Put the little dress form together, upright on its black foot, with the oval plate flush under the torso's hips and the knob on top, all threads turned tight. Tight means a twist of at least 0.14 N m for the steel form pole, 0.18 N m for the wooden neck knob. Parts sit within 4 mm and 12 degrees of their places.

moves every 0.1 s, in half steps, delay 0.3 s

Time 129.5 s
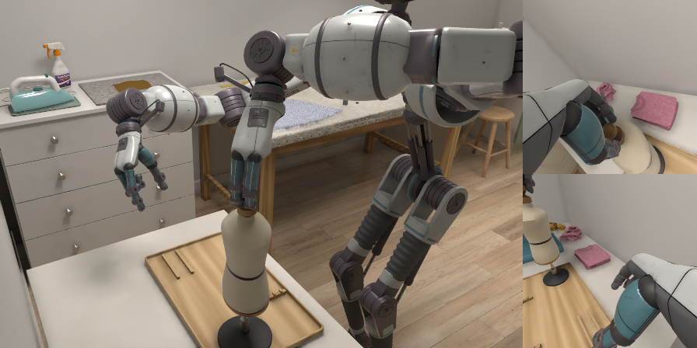C529 R436656511546587484466500406060t521503653i522612654m509555593e481641632 L499610441498600501503499600033t521469653i534415655m509415654e606539420

L499496502500414494500t500496500i500505500m500505500
L499498502501460496500t500497500i500506500m500505500
Lt500497500i499501500m499500500
Lm500499500
Lt500497499i499504499m500503499
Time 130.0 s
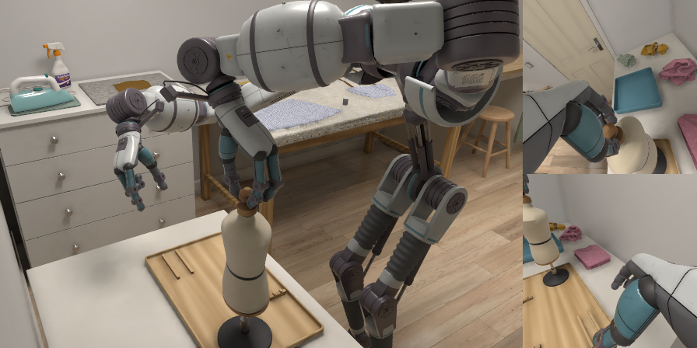C529 R436656511546587484466500406060t521503653i522612654m509555593e481641632 L498610441499600499417499556026t521465653i534419655m509418654e584532430

Lt501491498i499508498m500507498
L502500501500518500500e507492501
L502500501500562500500t501490497i499508498
L502500501499604502500t500488497i499509498m500505498e561488481
L502500501499624502500t500487496i499509497m500506498
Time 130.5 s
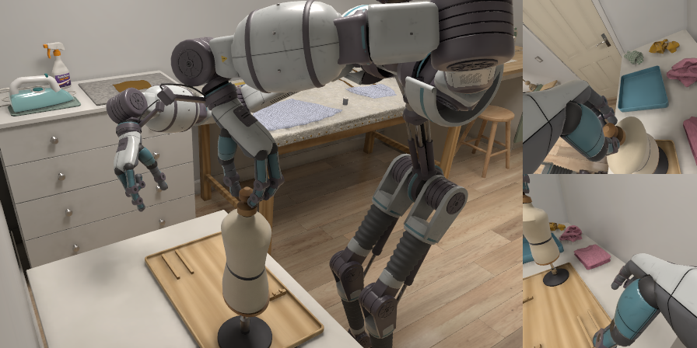C529 R437656511546587484466500406060t521503653i522612654m509555593e481641632 L499610441500600500415500553022t522464653i534421655m509420654e583532431

L503500503500626503500t501485496i498510497m500507497e605508461
L502500501500626503500
L502500501500626503500e628542452
L503500500500622503500e631558455
L503500500502616504500
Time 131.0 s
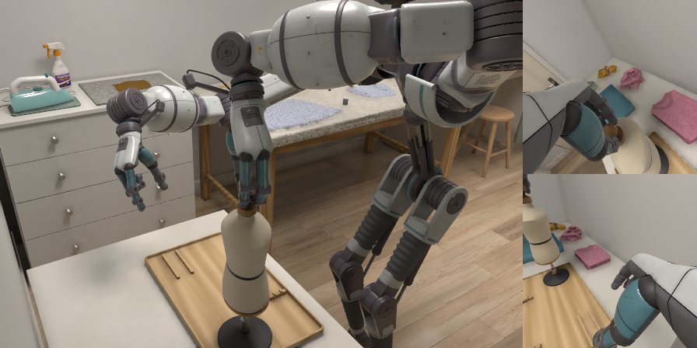C529 R437656511546587484466500406060t521503653i522612654m509555593e481641632 L499610441501600500479500598020t522462652i534422655m509421654e598531425

L501500498502604504500e611566469
L501500498502594504500
L500500500502588504500e574572479
L500500500502584504500
L500500497502580504500
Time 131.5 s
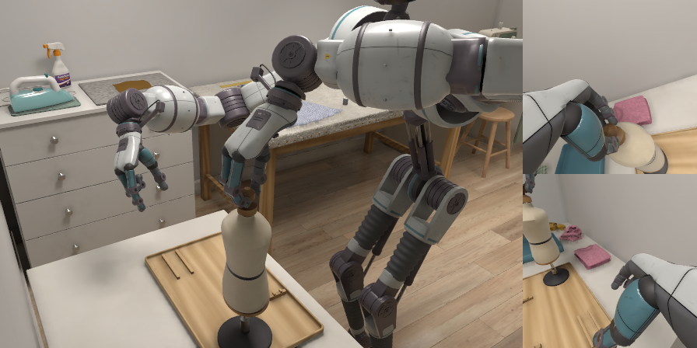C529 R437656511546587484466500406060t521503653i522612654m509555593e481642632 L499610441502600500571499570020t522463653i534422655m509421654e626544416

L500500497502578504500
L500500497502578504500e509540492
L500500497502578501500
L498500496502578501500
L497500497502580501500
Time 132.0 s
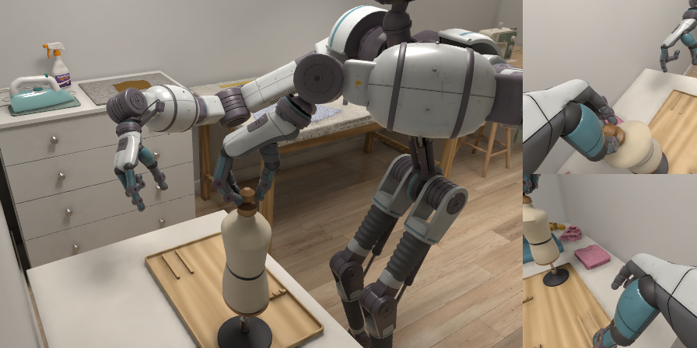C529 R437656511546587484466500406060t521503653i522612654m509555593e481641632 L500610441501600499600499505020t522463653i534422655m509421654e638557412

L498500499502582501500e452506498
L498500499500586500500t500485496m500506498
L498500499500594500500
L497500500500602500500e400498506
L497500500498612499500
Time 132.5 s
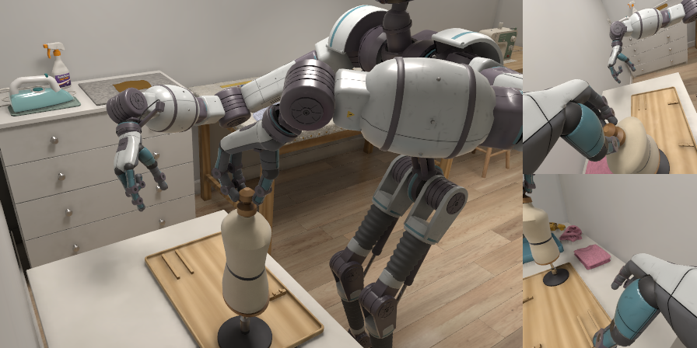C529 R437656511546587484466500406060t521503653i522612654m509555593e481641632 L499610441500600500580500440020t522463653i534422655m509421654e631562411

L497500500498620499500e373486522
L497500503498624499500e372484530
L497500503497622497500e379474536
L499500504495614496500
L500498503495602496500e416478533
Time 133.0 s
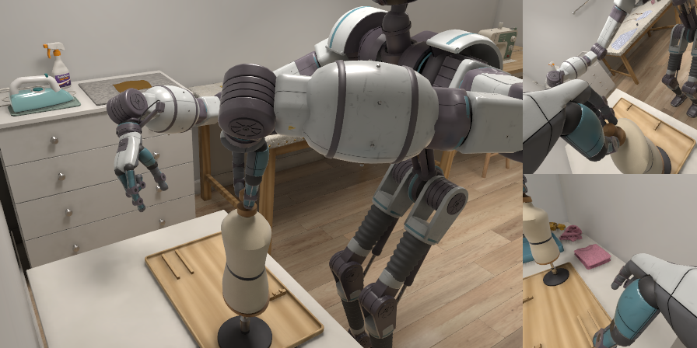C529 R437656511546587484466500406060t521503653i522612654m509555593e481642632 L499610440498600500502500400020t522462653i534422655m509421654e607562413

L497500503497594497500e435442539
Re499498502 L499498504496596499500e447400549
L499498504494604500500e462388554
L500498503496590499500t500492498i499505499m500504499e473416543
L502498501497552497500t500499500i500501500m500501500
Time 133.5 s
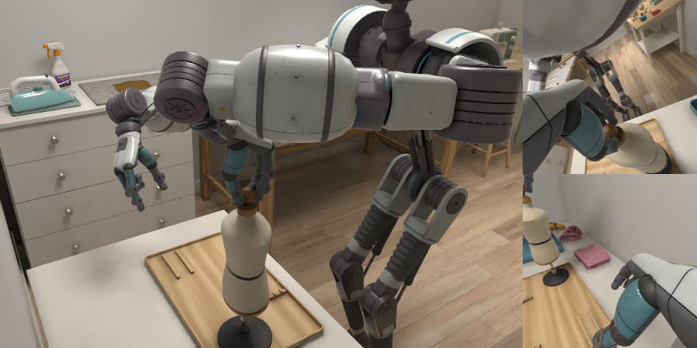C529 R436656511546587484466500406060t521503653i522612654m509555593e481641632 L498611440499600502420500440020t522462653i534422655m509421654e585555421

Lt500501500i500499500m500499500
L501500496
Lt499500500i500499500m500498500
Lt499500500i500499500
Lt500504500i500495500m500495500
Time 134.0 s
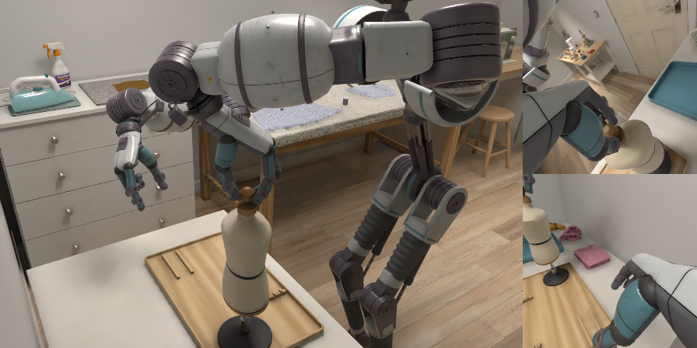C529 R436656511546587484466500406060t521503653i522612654m509555593e481641633 L499610441500600501400500493023t522464653i534421655m509421654e580539429

Lt500505500i499493500
Lt500505500i499494499
Lt500502500i500498499
Li500501500
hold
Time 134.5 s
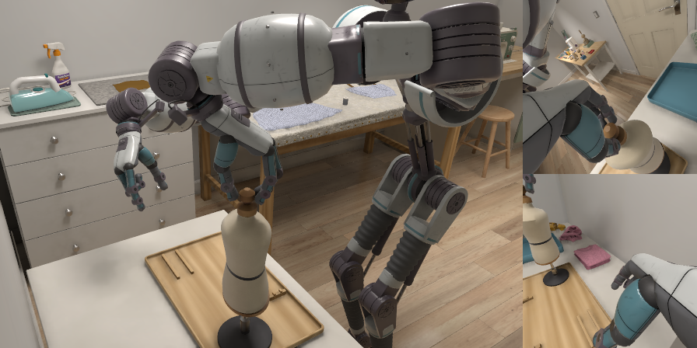C529 R436656511546587484466500406060t521503653i522612654m509555593e481641633 L499610441500600500400500493031t522468653i534416655m509416654e579539429

L500500500500478500500
L498500499500432500500e509508492
L501500496500394500500e527508484
L501500493501376498500e549506476
L502500494503376500500
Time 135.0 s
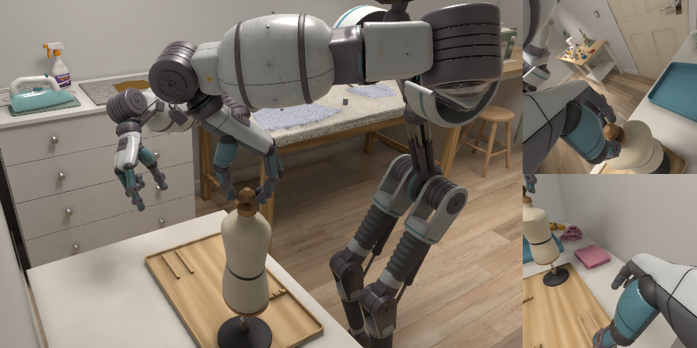C529 R436656511546587484466500406060t521503653i522612654m509555593e481641633 L499610441500600500401500488035t521470653i534415655m509415654e579539429

L503498497504380501500e585512462
L504500498504382501500e606524457
L504500498503380500500
L504500498504378501500e631520465
L503498500503380503500
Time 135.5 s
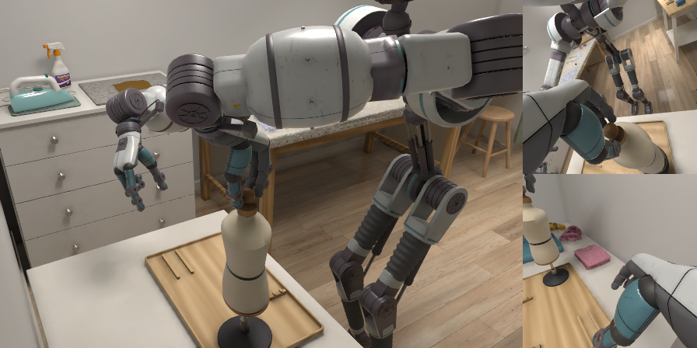C529 R436656511546587484466500406060t521503653i522612654m509555593e481641633 L499611440501600499454499411035t521470653i534415655m509415654e592542423

L503498500503384503500e625498486
L500498503502396504500
L500498503502406504500e584474506
L500502503502414501500
L500500503502424501500e553480509
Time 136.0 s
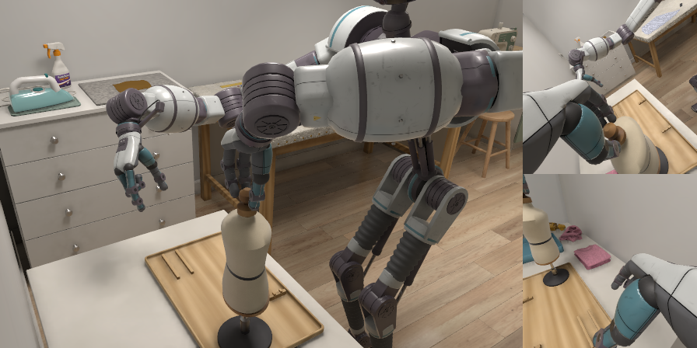C529 R437656511546587484466500406060t521503653i522612654m509555593e481641633 L499611440502600499553498415035t521470653i534415655m509415654e620544416

L500500503500434503500e540506500
L502502501500438503500e532522493
L502502501500438500500e521526491
L500500503500436500500e508528491
L500502503498434499500e498528490
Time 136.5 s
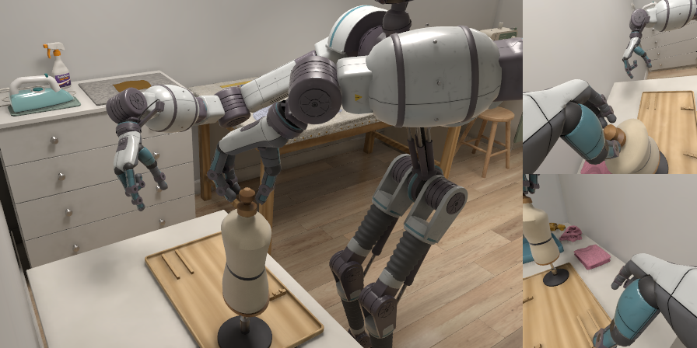C529 R436656511546587483466500406060t521503653i522612654m509555593e481641633 L499610441501600500596499471034t521470653i534415655m509415654e635539417

L499500502498432499500e488528490
L500500500498426499500e472528489
L500502500498416499500e448530490
L500502500497408497500e426508497
L499502502498400496500
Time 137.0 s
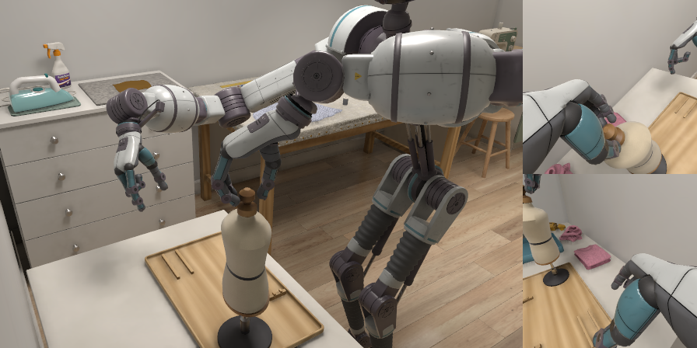C529 R437656511546587484466500406060t521503653i522612654m509555593e481641633 L499610441500600501596499527034t521470653i534415655m509415654e637546415

L497500503498392496500
L496500505498384496500e373442534
L497500503498378496500
L496498502497376495500e370444550
L497500500498374493500i500502500e380456550
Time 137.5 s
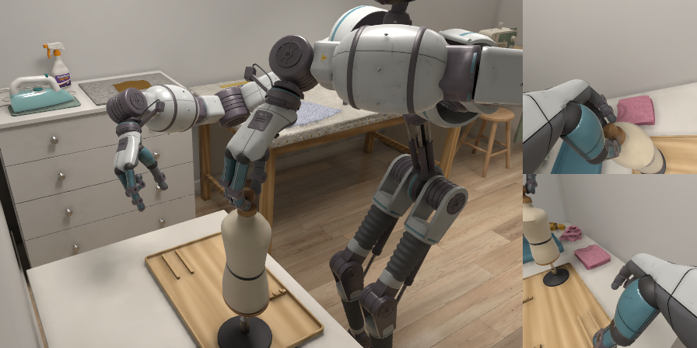C529 R437656511546587484466500406060t521503653i522612654m509555593e481641632 L499610441499600502547499588034t521470653i534415655m509415654e619546415

L497498500500374494500t500496500i500505500m500504500e393466551
L500502500500374494500t500495500i500506500m500505500e409474548
L500500500500406494500i500506500m500505500
L500494500500452497500t500496500i500501499m500505500
Lt500497500i500500499m500501499
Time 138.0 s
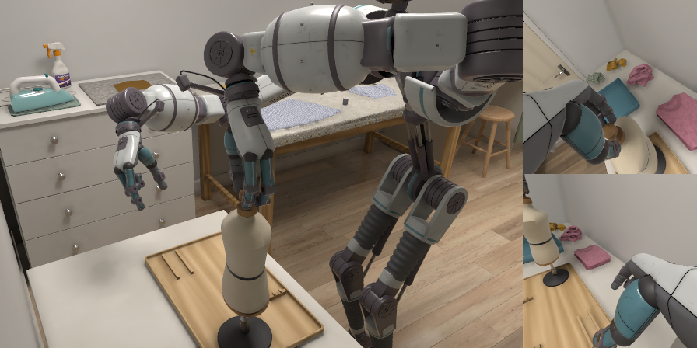C529 R436656511546587484466500406060t521503653i522612654m509555593e481641632 L499610441498600501445498583033t522469653i534417655m509415654e590535426

Lt500496500
Lt500498499i500503500m500502499
Lt500491498i499507499m500506499
Lt500489497i499508498m500507498
L500500500500528500500e511492499
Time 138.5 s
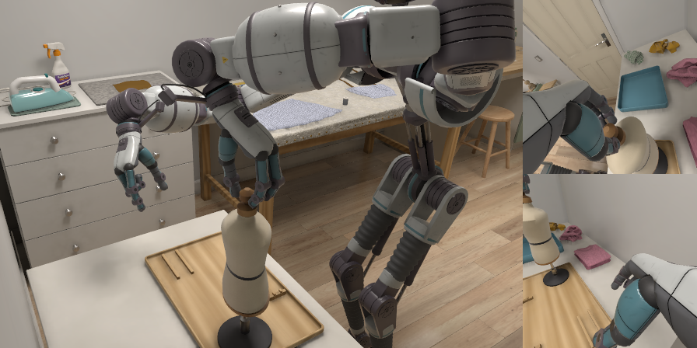C529 R437656511546587484466500406060t521503653i522612654m509555593e481641633 L499610441499600500415500553024t522464653i534419654m509419654e583533430

L502500501500572500500t501488497i499507498m499506498
L502500501500606500500t501489497e564490478
L502500501499618502500t501487496i499507498
L502502501500620503500t501485496i499508498m500507498e601508463
L503502500500620503500
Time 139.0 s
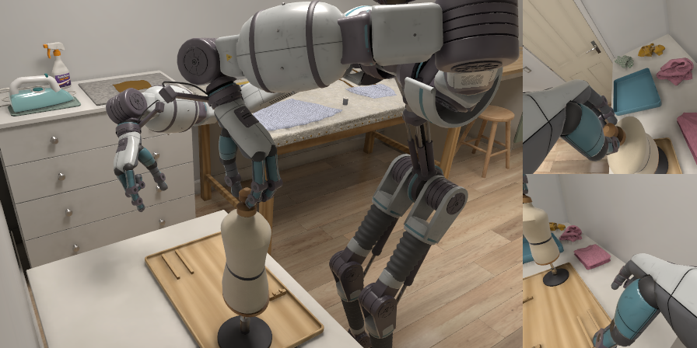C529 R436657511547587484466500406060t521503653i522612654m509555593e481641633 L499610441500600500428500570021t522463653i534421654m509421654e586532429

L501502498500620503500i498509498e626540455
L501502498502620504500
L501502498502614504500e625566462
L503502497502606504500
L500502497502600504500e592562479
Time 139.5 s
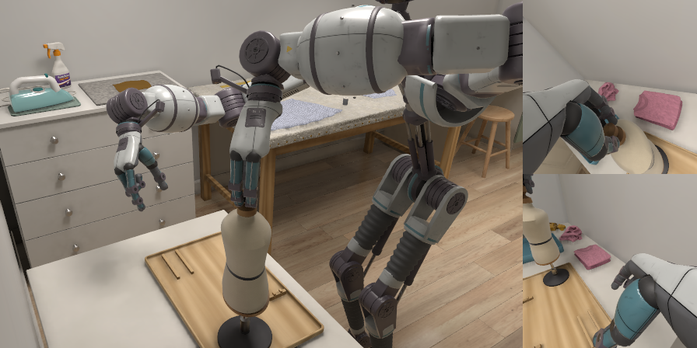C529 R437656511546587484466500406060t521503653i522612654m509555593e481641633 L499610441501600499523500597020t522462653i534421654m509421654e610536420

L500502497502592504500
L500502497503584503500e551560486
L500502494503580503500
L498502496503578503500
L498500496503578503500e505542491
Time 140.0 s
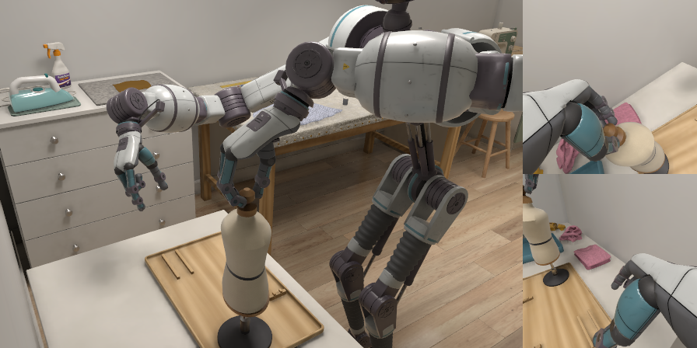C529 R437656511546587484466500406060t521503653i522612654m509555593e481641633 L499610441501600498591500542021t522463653i533422655m509422654e634550414

L498500496503576503500
L498502496503576500500
L498502496503578500500
L497500497503570500500t500490497i499506498m500504498
L497500497502542501500t500498500i500501500m500501500e470500498
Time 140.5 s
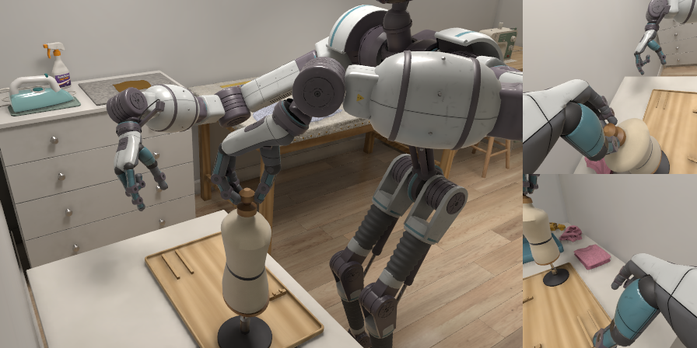C529 R436656511546587484466500406060t521503653i522612654m509555593e481641633 L499610440500600499597500475021t522463653i533422655m509422654e637561411

Lt500501500i500499500m500499500
L501500498501502498500
Lt499501500i500499500m500499500
Lm500499500
Lt499504500i500497500m500496500
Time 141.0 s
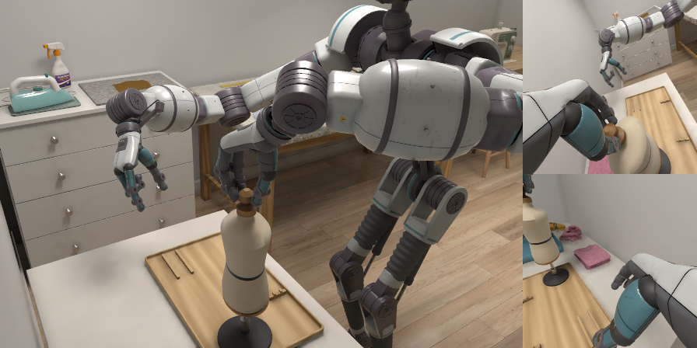C529 R436656511546587484466500406060t521503653i522612654m509555593e481641632 L499610440499600499576500435023t523464653i534420655m509421655e630563411

Lt499505500i499494500m500494500
L500500500i499494499
Lt499502500i500498499m500498500
hold
hold
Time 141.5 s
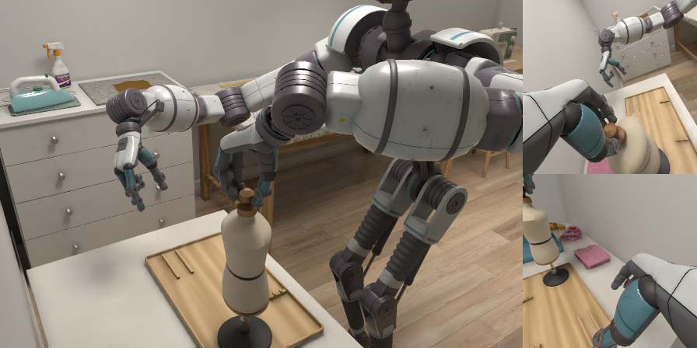C529 R436656511546587484466500406060t521503653i522612654m509555593e481641633 L499610440500600500576500435030t522468653i534417655m509417655e629563411

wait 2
L500500500500490500500
L500500500500462500500
L502500501500434500500
L503500505500422500500e546486505
L503498505500422500500t500499500i500499500m500501500
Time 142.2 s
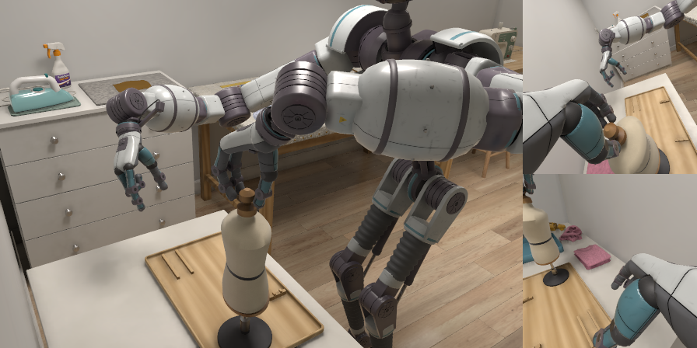C529 R436656511546587484466500406060t521503653i522612654m509555593e481641633 L499611440500600500577500436035t521470653i534414654m509415655e630563411

L500498506500424500500t500495500i500502500m500504500
L497498503500424500500t500494500i500504500m500505500
L497500500499432502500m500505500e496500499
L500500500499458502500t500496500i500504500m500505500
Lt500501500i500504501m500505500
